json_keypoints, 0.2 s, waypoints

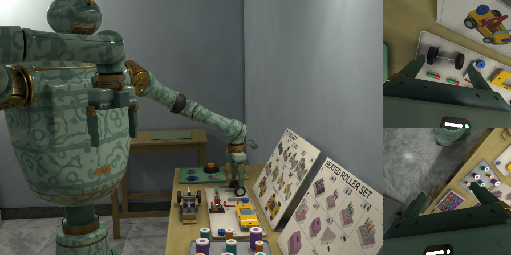R 387 -139 386, 0 0 -100, 0 100 0, 110. L 278 576 66, 1 1 -100, 75 -66 1, 102. Base. Camera 1130 -748 569, -62 76 -17, 78 63 -4
{"right": {"points": [387.7, -138.5, 506.1, 387.2, -203.6, 386.2, 387.3, -73.6, 386.1]}, "left": {"points": [276.0, 574.8, 186.3, 323.5, 535.4, 66.6, 231.8, 616.0, 66.0]}, "base": [0.0, 0.0, 0.000]}

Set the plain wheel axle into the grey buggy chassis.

{"right": {"points": [387.9, -138.5, 506.1, 387.4, -203.6, 386.2, 387.5, -73.6, 386.0]}, "left": {"points": [273.2, 577.0, 164.9, 320.9, 538.4, 45.0, 228.3, 618.0, 44.7]}, "base": [0.1, -0.1, 0.000]}
